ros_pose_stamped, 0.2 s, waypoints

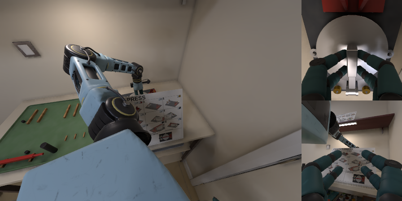R 244 -40 970, -7 86 50, 100 5 5, 36, tips 19 -26 131, 19 26 131, -19 26 131, -19 -27 131. L 263 621 885, -1 0 -100, -17 -99 0, 13, tips 19 15 130, 19 -14 130, -19 -14 130, -19 15 130. Base. Head 63 46. Camera 89 75 1413, 31 62 -72, 89 -45 0
right_pose: {position: {x: 0.2441, y: -0.0401, z: 0.9701}, orientation: {x: -0.326, y: -0.377, z: -0.608, w: 0.619}}
right_gripper: {position: 0.0363}
right_thumb: {thumb_x: 0.0187, thumb_y: -0.0263, thumb_z: 0.1311}
right_index: {index_x: 0.0186, index_y: 0.0263, index_z: 0.1308}
right_middle: {middle_x: -0.0186, middle_y: 0.0265, middle_z: 0.1308}
right_ring: {ring_x: -0.0186, ring_y: -0.0271, ring_z: 0.1308}
left_pose: {position: {x: 0.2626, y: 0.6208, z: 0.8855}, orientation: {x: -0.996, y: 0.084, z: 0.005, w: 0.002}}
left_gripper: {position: 0.0127}
left_thumb: {thumb_x: 0.0187, thumb_y: 0.0150, thumb_z: 0.1299}
left_index: {index_x: 0.0186, index_y: -0.0139, index_z: 0.1305}
left_middle: {middle_x: -0.0186, middle_y: -0.0136, middle_z: 0.1304}
left_ring: {ring_x: -0.0186, ring_y: 0.0154, ring_z: 0.1302}
base: {forward: 0.0000, left: 0.0000, turn_left: 0.000}
head: {pan: 1.101, tilt: 0.798}

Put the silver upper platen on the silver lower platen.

right_pose: {position: {x: 0.2438, y: -0.0406, z: 0.9701}, orientation: {x: -0.326, y: -0.376, z: -0.608, w: 0.619}}
right_gripper: {position: 0.0367}
right_thumb: {thumb_x: 0.0187, thumb_y: -0.0262, thumb_z: 0.1311}
right_index: {index_x: 0.0186, index_y: 0.0263, index_z: 0.1307}
right_middle: {middle_x: -0.0186, middle_y: 0.0264, middle_z: 0.1309}
right_ring: {ring_x: -0.0186, ring_y: -0.0272, ring_z: 0.1308}
left_pose: {position: {x: 0.2618, y: 0.6205, z: 0.8857}, orientation: {x: -0.996, y: 0.085, z: 0.006, w: 0.002}}
left_gripper: {position: 0.0085}
left_thumb: {thumb_x: 0.0187, thumb_y: 0.0170, thumb_z: 0.1299}
left_index: {index_x: 0.0186, index_y: -0.0159, index_z: 0.1305}
left_middle: {middle_x: -0.0186, middle_y: -0.0157, middle_z: 0.1304}
left_ring: {ring_x: -0.0186, ring_y: 0.0174, ring_z: 0.1302}
